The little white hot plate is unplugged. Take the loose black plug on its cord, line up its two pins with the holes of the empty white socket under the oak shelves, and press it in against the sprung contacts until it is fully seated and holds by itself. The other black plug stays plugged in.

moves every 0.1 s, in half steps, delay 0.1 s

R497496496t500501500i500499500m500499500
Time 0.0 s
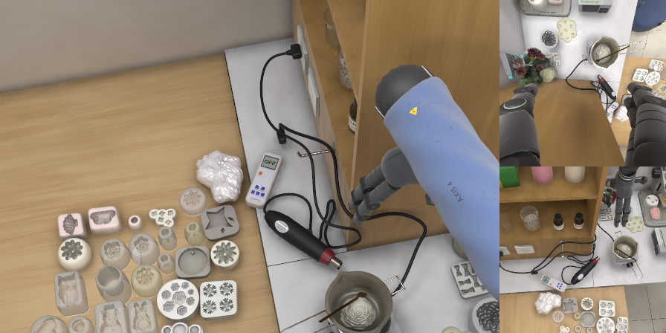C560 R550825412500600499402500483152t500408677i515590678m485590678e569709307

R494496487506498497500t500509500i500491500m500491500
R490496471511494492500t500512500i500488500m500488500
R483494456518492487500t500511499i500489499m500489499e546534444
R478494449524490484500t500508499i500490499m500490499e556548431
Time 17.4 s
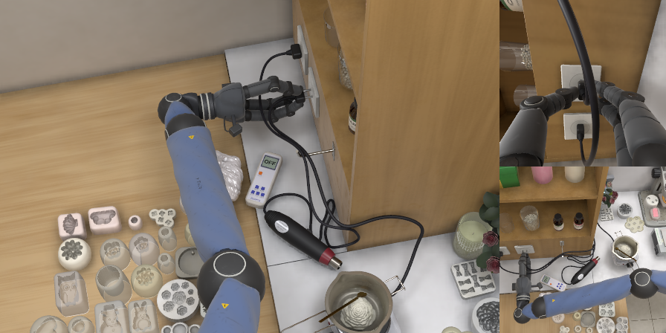C560 R501887511598508517492600501012t500483676i515517678m485518678e471840380

R514496498
R516496498
R518496497
R518496497
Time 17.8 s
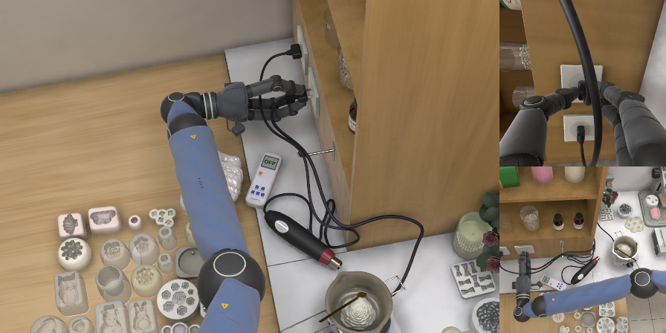C560 R503887511598507517492600501012t500483676i515517678m485518678e471840380

R514496496
R516496496500500498500
R518498497
R520496497500500500500
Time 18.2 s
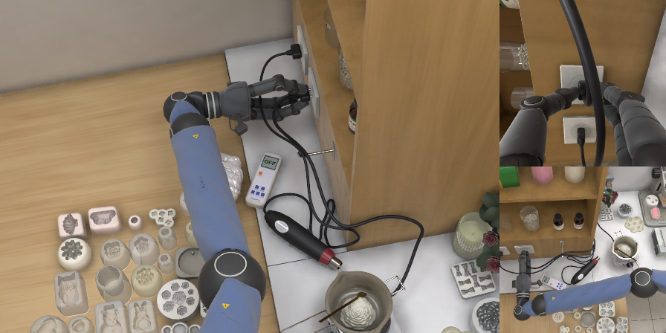C560 R504887511598507517493600501012t500483676i515517678m485518678e472840380

R522496497
R526496498
R526496498
R528498498
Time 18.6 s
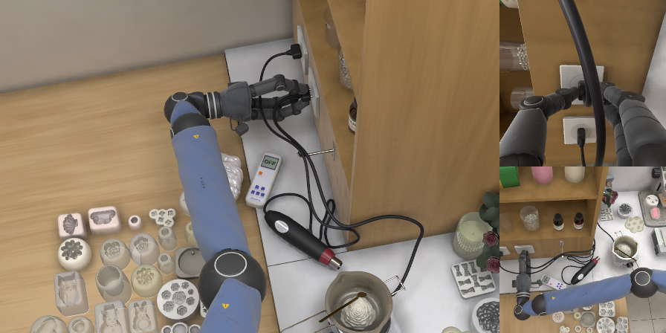C560 R504887512598507517492600501012t500483676i515517677m485518678e472840380

R530498497
R532496497
R530496497
R532498497
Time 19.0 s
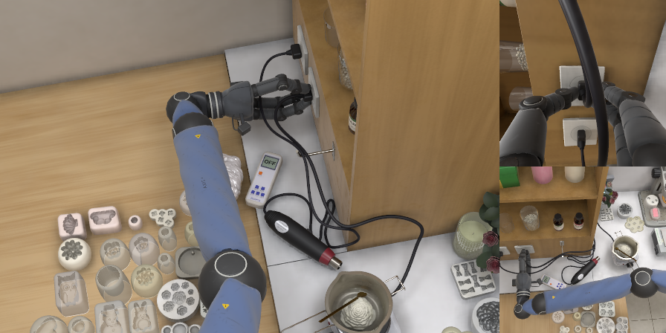C560 R505887512598507517492600501012t500483676i515517677m485518677e472840380

R534498499
R499496494
R499496494
hold
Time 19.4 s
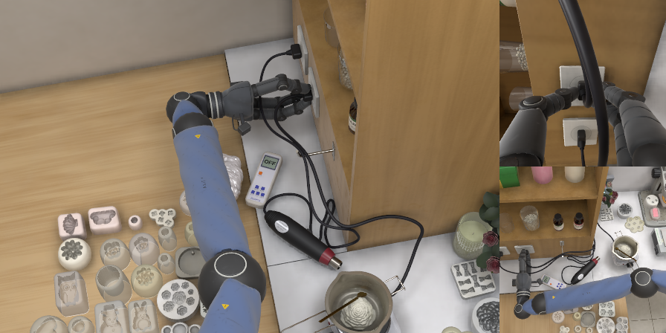C560 R505887512598507517492600501012t500483676i515517677m485518677e472840380

hold
R505496495
R503496495
R501496494
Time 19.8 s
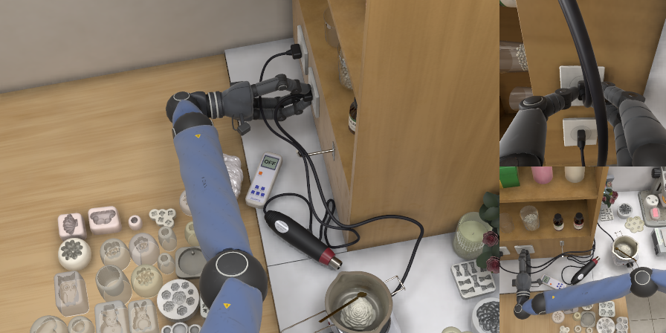C560 R505887512598507517493600501012t500483676i515517677m485518677e472839380

hold
R497496492
R493496493
R491496493
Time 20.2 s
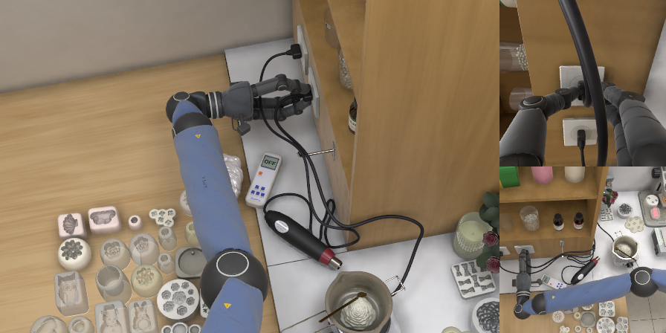C560 R505887512598507517493600501012t500482676i515517677m485518677e472839380

hold
hold
R499494494
hold
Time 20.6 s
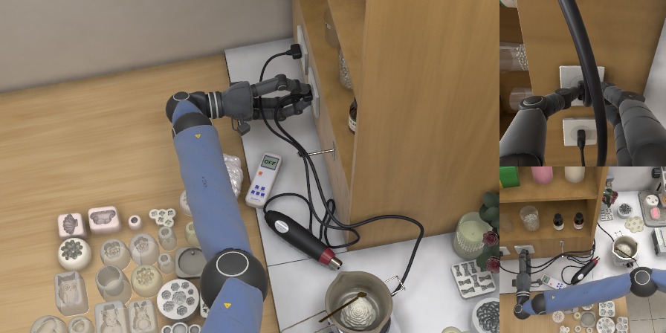C560 R505887512598507517493600501012t500482676i515517677m485518677e472839380

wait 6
Rt500524489i500481493m500481493
Rt500509497i500493498m500492498
Rt500499500i500501500m500501500
Rt500498500i500502500m500502500
Rt500497499i500503499m500503499
Rt500497499i500503499m500503499
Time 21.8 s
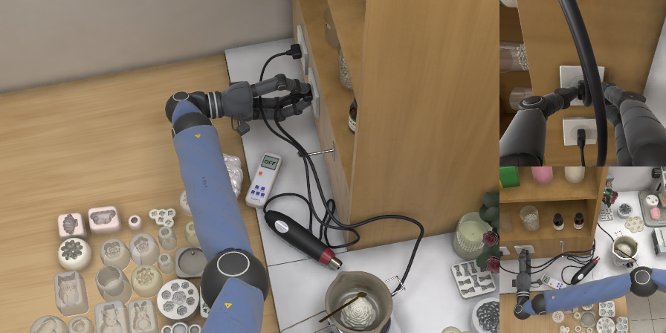C560 R505887512598507517493600501017t500480676i515519678m485520678e473839380

Rt500495500i500504500m500504500
hold
Rt500495501i500505501m500504501
R493496493t500488501i500512501m500512501
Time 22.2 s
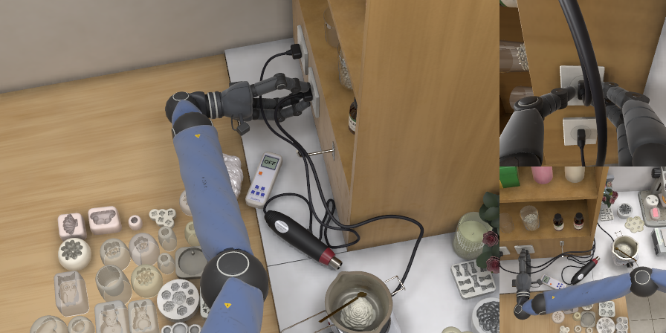C560 R505887512598507517493600501025t500476676i515523677m485523678e473839380

R483498493t500481500i500520500m500519500
R476496491t500479500i500522500m500521500
R474496492
R472496490m500508500
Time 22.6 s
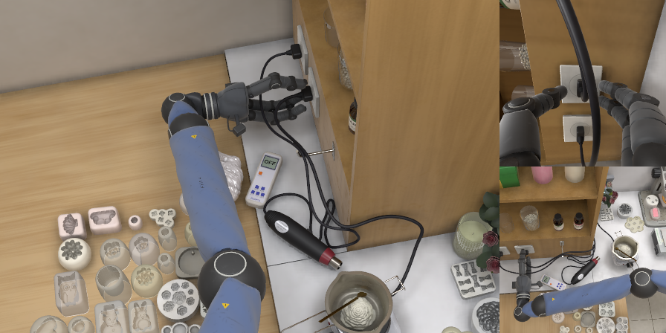C560 R501887511598507517493600501066t500455677i515544678m485543678e471840380

R466496489
R462496488i500501500
R455496487
R450498487
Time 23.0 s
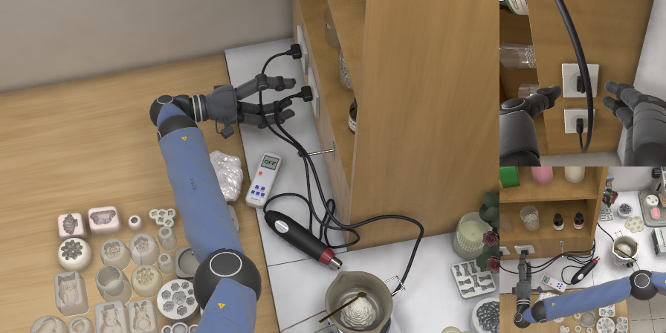C560 R494887510598507517493600501075t500451677i515548678m485548678e468840380

R443500486
R441500485
R443500484
R445500486
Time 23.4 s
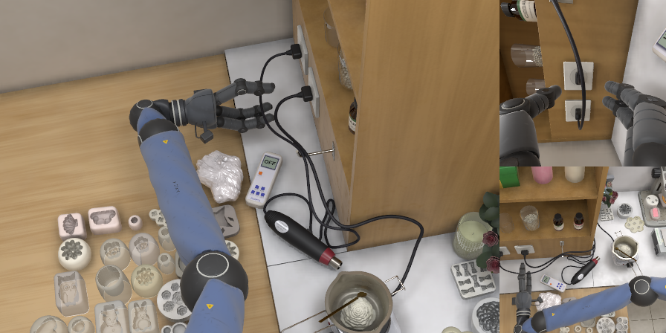C560 R484888508598507517493600501075t500451677i515548678m485548678e463841380

R445502486
R458500488
R470500488
R485498492
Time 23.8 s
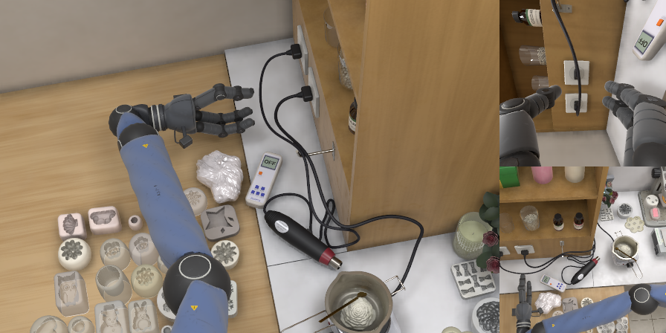C560 R472889506598507517493600501075t500451677i515548678m485548678e455842380

hold
hold
R499494494
hold
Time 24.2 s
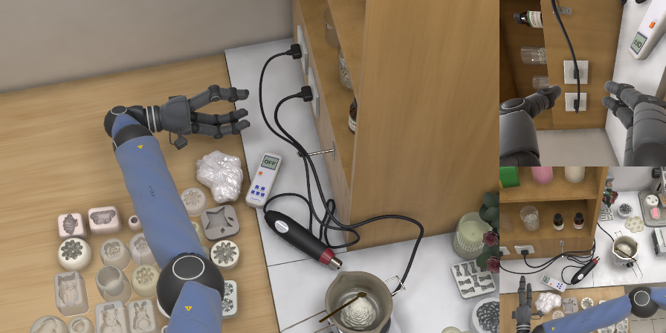C560 R471890506598507517493600501075t500451677i515548678m485548678e454842380

hold
hold
hold
hold
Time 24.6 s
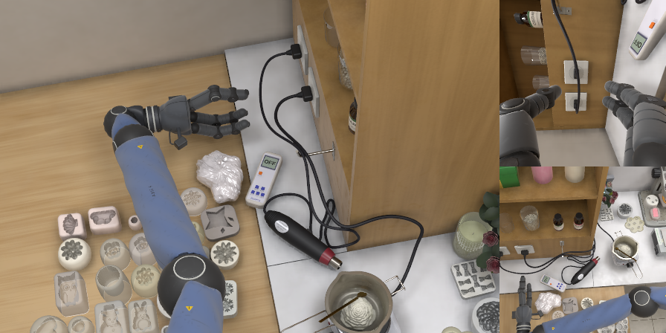C560 R471890506598507517493600501075t500451677i515548678m485548678e454842380

hold
hold
hold
hold
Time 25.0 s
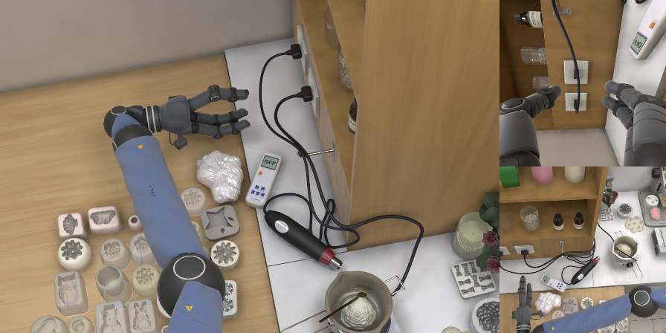C560 R471890506598507517493600501075t500451677i515548678m485548678e454842380

hold
hold
hold
hold
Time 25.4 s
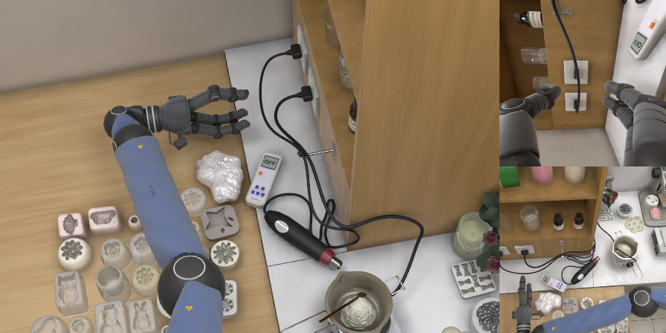C560 R471890506598507517493600501075t500451677i515548678m485548678e454842380

done
